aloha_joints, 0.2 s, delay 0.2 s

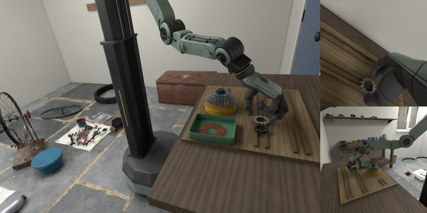R joints 39 35 55 22 -59 -38, 675 -370 900, 0 1 -100, 99 -12 0, 57, tips 19 18 149, 31 94 150, 8 94 150, -13 48 79. Torso joints 766. Base. Camera 598 -1046 1298, -38 79 -48, 92 37 -12
[0.673, 0.603, 0.967, 0.378, -1.037, -0.655, 0.50, 0.019, 0.018, 0.149, 0.031, 0.094, 0.150, 0.008, 0.094, 0.150, -0.013, 0.048, 0.079, 0.766, 0.000, 0.000, 0.000]

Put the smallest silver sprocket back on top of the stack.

[0.671, 0.609, 0.919, 0.386, -0.994, -0.670, 0.39, 0.020, 0.029, 0.148, 0.031, 0.088, 0.150, 0.008, 0.088, 0.149, -0.013, 0.048, 0.077, 0.766, 0.000, 0.000, 0.000]
